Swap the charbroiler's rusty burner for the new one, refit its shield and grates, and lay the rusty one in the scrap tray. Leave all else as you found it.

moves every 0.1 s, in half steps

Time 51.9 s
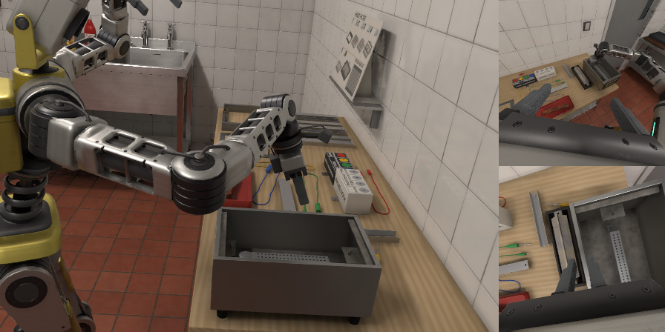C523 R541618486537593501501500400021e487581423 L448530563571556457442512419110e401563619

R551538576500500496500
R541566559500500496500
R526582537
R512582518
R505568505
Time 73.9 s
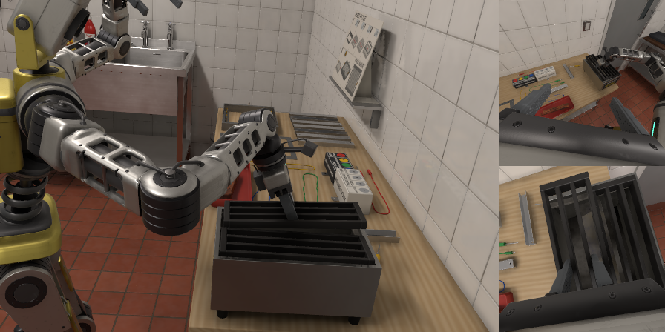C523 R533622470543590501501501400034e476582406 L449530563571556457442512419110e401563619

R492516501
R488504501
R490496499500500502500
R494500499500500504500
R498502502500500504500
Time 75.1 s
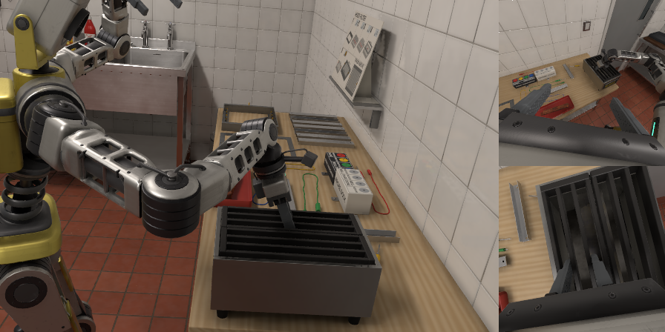C523 R532626470539592501501500400045e476583406 L448530563571556457442512419110e401563619

hold
hold
R498500500
R498474500
R496446498500500500536
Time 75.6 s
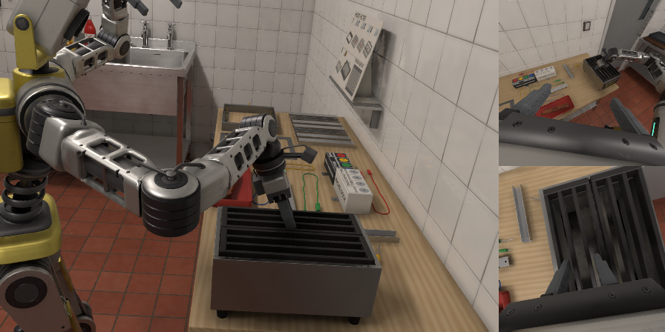C523 R532623470540592501501500400043e476583406 L448530563571556457442512419110e401563619

R485426494
R469418486e495470491
R450428476e482470478
R435442470
R435456472
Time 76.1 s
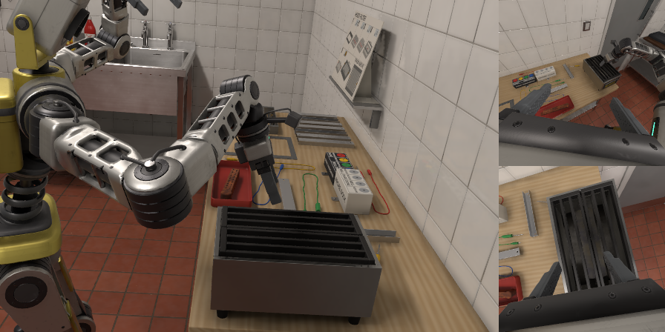C523 R519604464540592501501500400079e473576401 L448530563571556457442512419110e401563619

R446468478
R471482487
R491494495
hold
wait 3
R502502500
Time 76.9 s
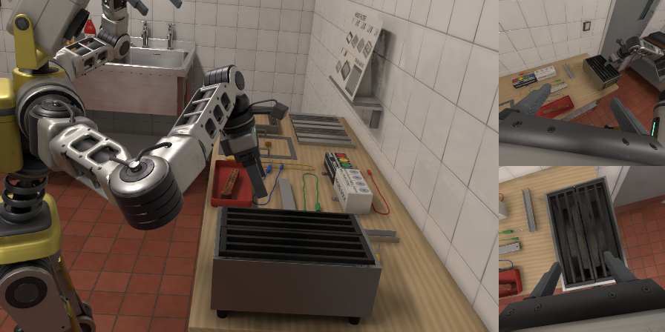C523 R514601462540592501501500400079e469575398 L448530563571556457442512419110e401563619

R502502502
R502502502
hold
hold
hold
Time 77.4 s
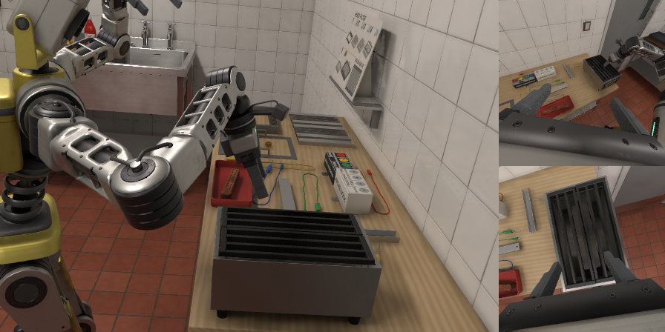C523 R514601462540592501501500400079e469575398 L448530563571556457442512419110e401563619

hold
hold
hold
hold
hold
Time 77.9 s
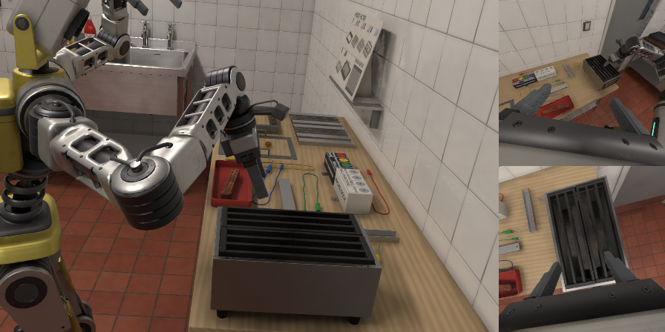C523 R514601462540592501501500400079e469575398 L448530563571556457442512419110e401563619

done
